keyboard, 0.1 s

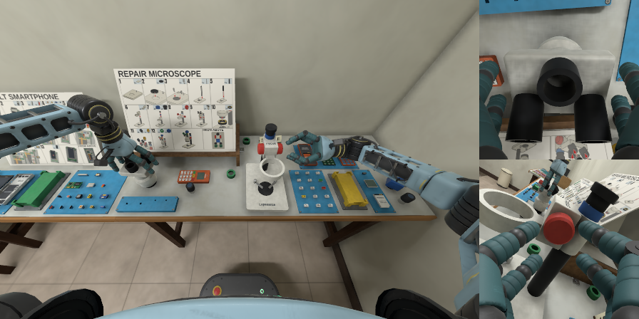R 178 394 378, -100 0 0, 0 -51 86, 34, tips 19 -25 131, 19 25 131, -19 25 131, -19 -25 131. L -367 446 345, 0 100 0, -100 0 7, 109, tips 18 63 131, 19 -63 131, -19 -63 131, -19 63 131. Base. Head 0 50. Camera 1368, 0 77 64, 100 0 0

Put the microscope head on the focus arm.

R> x1
